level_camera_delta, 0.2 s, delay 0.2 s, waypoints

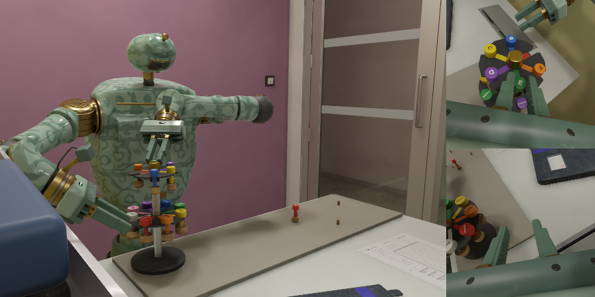R -195 266 685, 77 60 23, 28 0 -96, 36. L -175 191 925, -13 59 -79, -99 0 16, 19. Base. Camera 458, 0 18 98, 100 1 0

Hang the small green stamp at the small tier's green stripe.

R500500500499500500500 L501502501499500500497 B500500500
